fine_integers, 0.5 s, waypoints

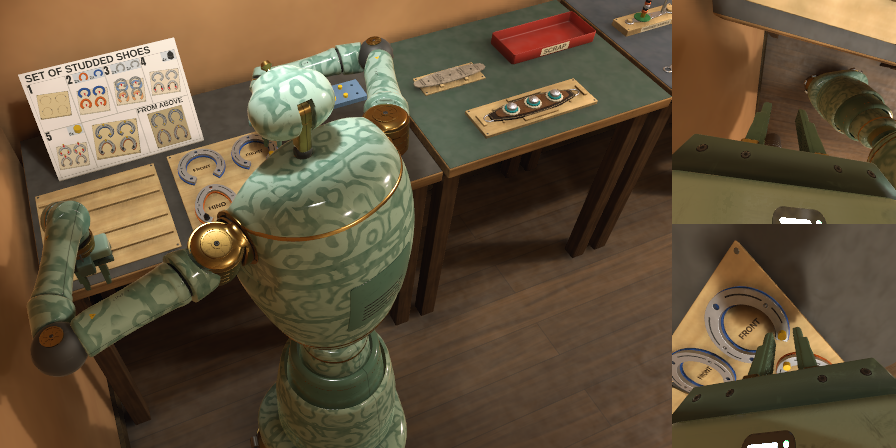R 458 -215 61, 1 0 -100, -79 -62 -1, 26. L 343 400 126, 0 0 -100, -38 -92 1, 35. Base. Camera -628 595 1303, 46 -45 -77, -70 -71 -1
45806,-21455,6134,-28202,13728,-101,2575,34263,40028,12572,30771,-6073,-29,3472,0,0,0

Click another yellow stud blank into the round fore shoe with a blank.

48103,-41662,7154,-28195,13749,-61,2575,34264,40001,12558,30777,-6073,-35,3473,7,12,-2
